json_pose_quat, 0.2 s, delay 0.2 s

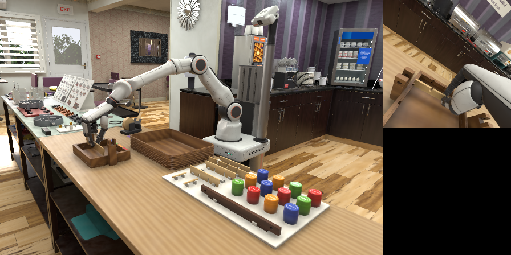R 818 -205 855, 7 -4 -100, 98 -16 8, 0, tips 21 57 176, 23 76 178, 9 64 89, -14 61 79, -31 59 72. Base. Camera 1314 938 1248, -68 -69 -25, -72 70 3
{"arm": {"position": [0.818, -0.205, 0.855], "rotation": [0.037, 0.762, 0.646, 0.016], "gripper": 0.000, "thumb": [0.021, 0.057, 0.176], "index": [0.023, 0.076, 0.178], "middle": [0.009, 0.064, 0.089], "ring": [-0.014, 0.061, 0.079], "little": [-0.031, 0.059, 0.072]}, "base": [0.000, 0.000, 0.000]}

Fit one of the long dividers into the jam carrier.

{"arm": {"position": [0.817, -0.205, 0.846], "thumb": [0.023, 0.070, 0.171], "index": [0.026, 0.060, 0.172], "ring": [-0.015, 0.061, 0.080], "little": [-0.030, 0.059, 0.073]}}
